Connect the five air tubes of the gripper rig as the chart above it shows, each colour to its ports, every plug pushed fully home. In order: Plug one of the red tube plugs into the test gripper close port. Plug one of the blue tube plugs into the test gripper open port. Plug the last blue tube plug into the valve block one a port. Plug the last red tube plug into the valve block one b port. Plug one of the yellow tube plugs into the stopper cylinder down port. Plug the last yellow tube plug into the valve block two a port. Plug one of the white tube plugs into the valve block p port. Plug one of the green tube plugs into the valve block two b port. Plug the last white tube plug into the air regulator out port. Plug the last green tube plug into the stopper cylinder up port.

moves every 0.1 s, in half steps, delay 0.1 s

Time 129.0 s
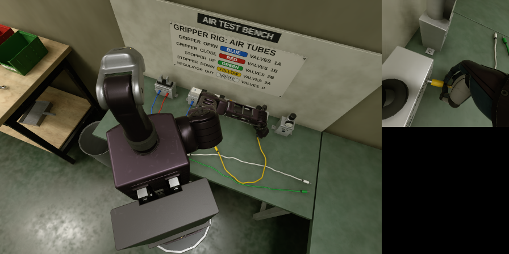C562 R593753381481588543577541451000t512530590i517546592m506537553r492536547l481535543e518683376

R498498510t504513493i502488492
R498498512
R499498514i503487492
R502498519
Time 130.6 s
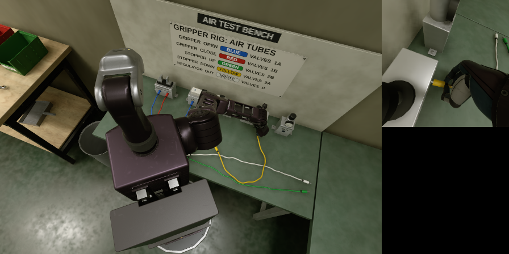C562 R593753383482588544577540450000t510532589i515546592m506537553r492536547l481535543e519682376

hold
R496498499
R496498499
Rt505510495i502489493r499501500
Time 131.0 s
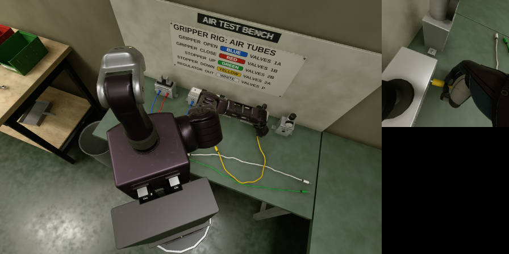C562 R593753382481588544577541451000t511531589i516546592m506537553r492536547l481535543e518682376

Rt504506498i501492496
Rt504505498i501493496
hold
R498498502
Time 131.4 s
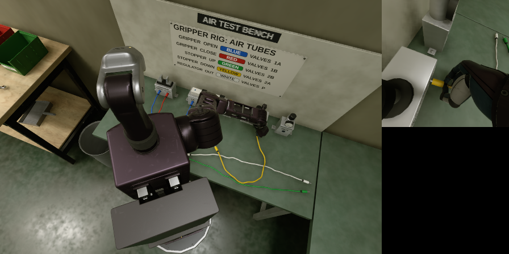C562 R593753382481588543577541451000t511531590i515546592m506537553r491536547l481535543e518682376

R497498506
R498498510
R499498514t504508497i502492495
R503498517t504509496i502491494
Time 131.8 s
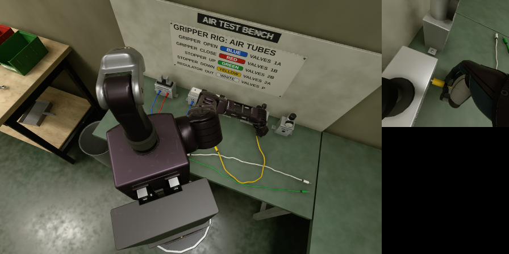C562 R592753383481588543577540451000t511530590i515546592m506537553r491536547l481535543e518682376

R504498519t505510496i502489494
R504498523t505511495i501488493
R503498525t506512494i502487492
R500500520i503486492
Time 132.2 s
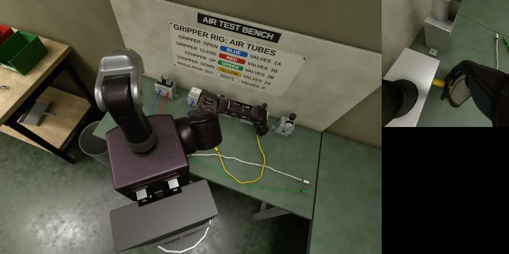C562 R593753384481588543577540451000t510532590i515547592m506537553r491536547l481535543e519682376

R500498518
hold
R502496519
R503498517
R505500517
